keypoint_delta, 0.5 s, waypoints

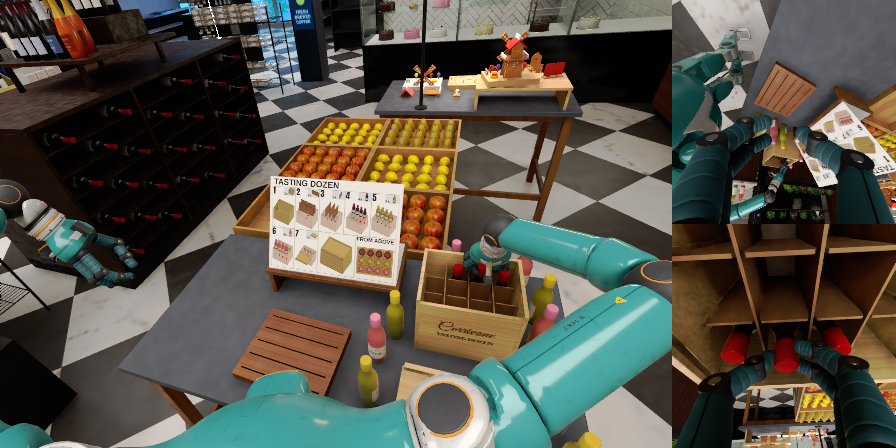R 320 703 651, 11 91 40, -96 -1 29, 17, tips 0 -16 145, 12 18 146, -12 18 146. L -502 475 514, 49 87 7, -12 -1 99, 26, tips 0 22 146, 12 -21 147, -12 -21 147. Base. Camera 902, -7 61 79, 99 11 0

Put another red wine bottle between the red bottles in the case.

R500508499486500504514501495t500525487i500478490m500480492 L500500500499500504500500495t500500500i500500500m500500500 B500500500
